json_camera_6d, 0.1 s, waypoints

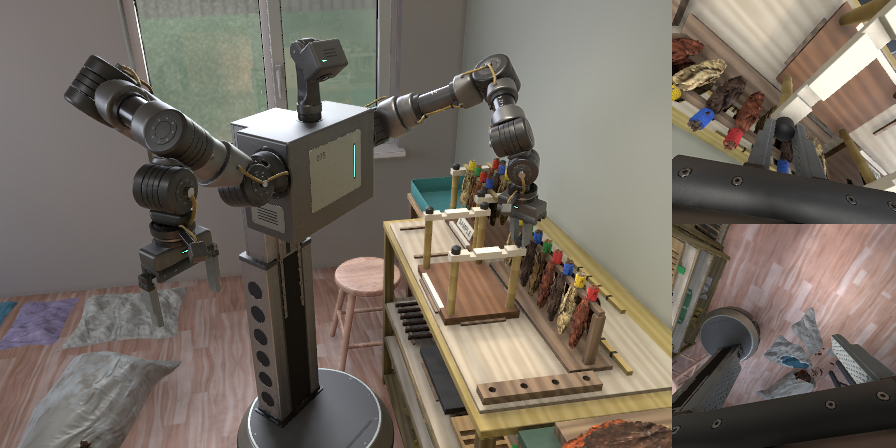R -253 131 913, 3 89 46, -61 38 -70, 110. L 474 37 1382, 14 84 52, -61 -35 72, 22. Camera 931, -3 -89 -46
{"right": {"position": [-0.253, 0.131, 0.913], "rotation": [0.794, 0.258, -0.551, -0.608, 0.379, -0.698], "gripper": 0.110}, "left": {"position": [0.474, 0.037, 1.382], "rotation": [-0.783, 0.420, -0.459, -0.606, -0.345, 0.717], "gripper": 0.022}}

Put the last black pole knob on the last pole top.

{"right": {"position": [-0.253, 0.131, 0.913], "rotation": [0.794, 0.258, -0.551, -0.608, 0.380, -0.697], "gripper": 0.110}, "left": {"position": [0.473, 0.041, 1.384], "rotation": [-0.785, 0.410, -0.464, -0.606, -0.353, 0.713], "gripper": 0.000}}
